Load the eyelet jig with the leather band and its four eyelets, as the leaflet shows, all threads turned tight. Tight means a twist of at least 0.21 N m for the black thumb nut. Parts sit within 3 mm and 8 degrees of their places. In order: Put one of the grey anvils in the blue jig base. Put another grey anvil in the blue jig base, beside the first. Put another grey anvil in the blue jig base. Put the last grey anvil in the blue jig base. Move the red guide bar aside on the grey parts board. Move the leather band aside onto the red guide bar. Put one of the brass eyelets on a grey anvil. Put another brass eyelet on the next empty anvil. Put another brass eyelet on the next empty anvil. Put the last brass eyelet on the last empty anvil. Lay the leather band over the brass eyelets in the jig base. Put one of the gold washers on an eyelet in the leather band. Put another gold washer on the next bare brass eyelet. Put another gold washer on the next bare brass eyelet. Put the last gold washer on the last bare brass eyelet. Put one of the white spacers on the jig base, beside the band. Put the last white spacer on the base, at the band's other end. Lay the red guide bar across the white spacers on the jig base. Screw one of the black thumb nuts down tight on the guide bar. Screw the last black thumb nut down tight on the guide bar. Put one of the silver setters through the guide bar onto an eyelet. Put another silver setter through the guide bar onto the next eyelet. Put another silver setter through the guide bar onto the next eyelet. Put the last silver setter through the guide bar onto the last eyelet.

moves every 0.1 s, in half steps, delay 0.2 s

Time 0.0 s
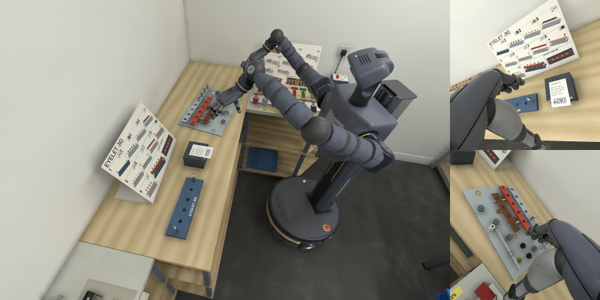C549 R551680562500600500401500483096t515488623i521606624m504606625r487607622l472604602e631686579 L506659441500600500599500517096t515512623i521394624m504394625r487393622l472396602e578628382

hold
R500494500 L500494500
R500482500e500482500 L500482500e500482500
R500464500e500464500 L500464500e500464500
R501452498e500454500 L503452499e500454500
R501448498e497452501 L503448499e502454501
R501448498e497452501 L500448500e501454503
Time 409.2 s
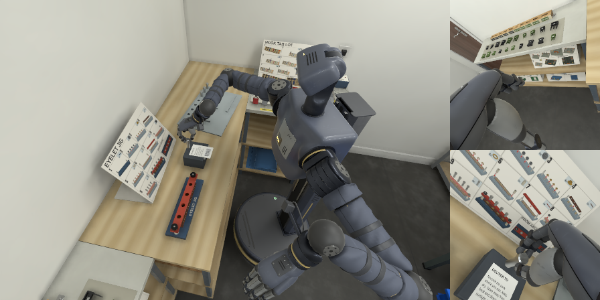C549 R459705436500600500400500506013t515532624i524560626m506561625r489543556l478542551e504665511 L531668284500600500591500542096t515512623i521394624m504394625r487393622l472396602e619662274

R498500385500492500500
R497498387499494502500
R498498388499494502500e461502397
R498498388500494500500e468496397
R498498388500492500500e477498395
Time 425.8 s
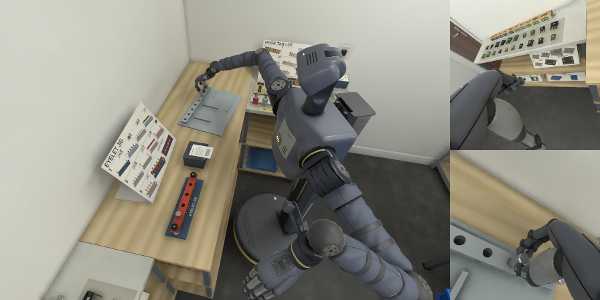C549 R466727581500600500410500544013t515532624i524560625m506561625r490542557l478541552e555647541 L531668284500600500591500542096t515512623i521394624m504394625r487393622l472396602e619662274

R489434463e528494505
R481438439500498500500
R474450417500496500500
R472466402500494500500
R473478393498492499500
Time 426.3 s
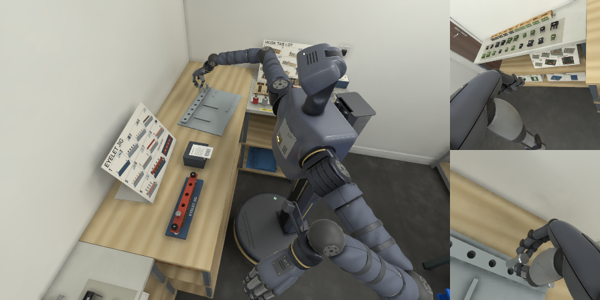C549 R462710566500600501409500542013t515532624i524560625m506561625r490542556l478541551e561645542 L531668284500600500591500542096t515512623i521394624m504394625r487393622l472396602e619662274

R473488390498492499500
R474496388500492500500
R477500388500492500500
R478500389498492499500
R478498389497492501500
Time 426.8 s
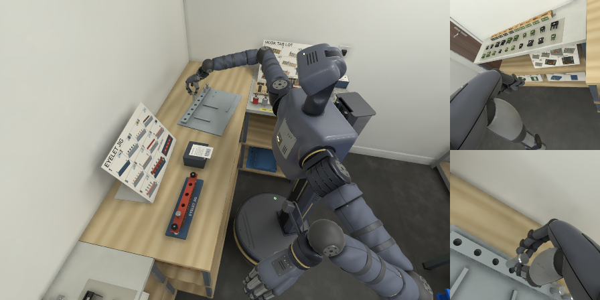C549 R456708539500600501407500537013t515532624i524560625m506561625r490542556l478541551e557645542 L531668284500600500591500542096t515512623i521394624m504394625r487393622l472396602e619662274

R481498388500492500500
R484500388500490500500
R485500386498490499500
R487500387498492499500t501521492r499501500l500501500
R487498387500492500500
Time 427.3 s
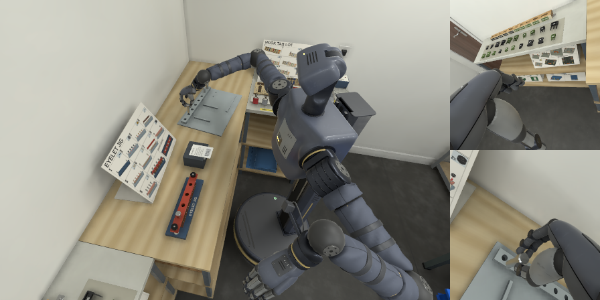C549 R451708509500600500404500529013t515532624i524560625m506561625r490542556l478541551e546649540 L531668284500600500591500542096t515512623i521394624m504394625r487393622l472396602e619662274

R489500387500492500500e434512477
R492500386500492500500e431506473
R494498387500492500500e432510469
R495498388500492500500
R497500387500492500500
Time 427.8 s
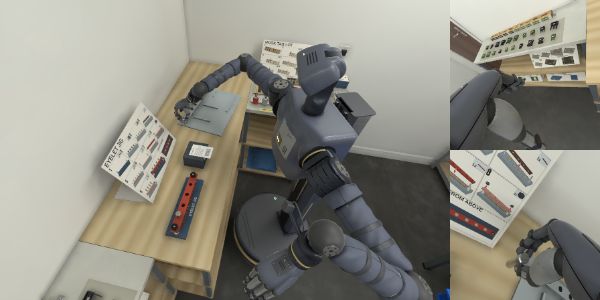C549 R448708476500600500402500521013t515532624i524560625m506561625r490543556l478542551e528652533 L531668284500600500591500542096t515512623i521394624m504394625r487393622l472396602e619662274

R499500386500492500500
R501500387498492499500
R501498387500492500500
R504498387500492500500e432510430
R507500386500492500500e435504425
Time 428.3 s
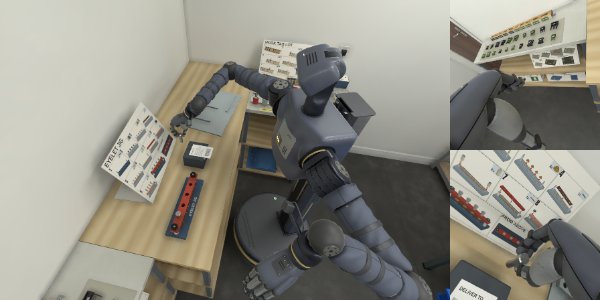C549 R448708449500600500401500515013t515532624i524560625m506561625r490543556l478542551e509657518 L531668284500600500591500542096t515512623i521394624m504394625r487393622l472396602e619662274

R508498387500492500500
R510498389500492500500
R511498387499492502500
R513500388499492502500
R515500387500492500500e463506405
